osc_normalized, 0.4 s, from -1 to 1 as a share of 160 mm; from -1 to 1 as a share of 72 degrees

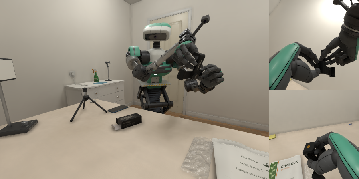R 711 -91 1071, 66 13 -74, 29 -95 9, 23, tips 16 28 124, 24 67 125, 6 65 125, -10 43 56, -22 42 50. L 671 -36 1033, 41 -91 3, -66 -31 -68, 11, tips 15 -34 124, 23 -61 125, 6 -60 125, -10 -40 63, -21 -39 57. Camera 1100 -379 1077, -97 16 -20, 17 98 -3

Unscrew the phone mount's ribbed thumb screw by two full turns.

[0.000, 0.000, 0.000, 0.000, 0.000, 0.000, 0.84, 0.000, 0.000, 0.000, 0.000, 0.000, 0.000, 0.000, 0.000, 0.000, 0.000, 0.000, 0.000, 0.000, 0.000, 0.000, 0.000, -0.002, 0.000, -0.291, 0.635, -0.022, 1.00, 0.006, -0.032, -0.010, -0.001, 0.016, -0.007, 0.000, 0.015, -0.007, 0.001, -0.001, -0.020, 0.002, -0.001, -0.017]
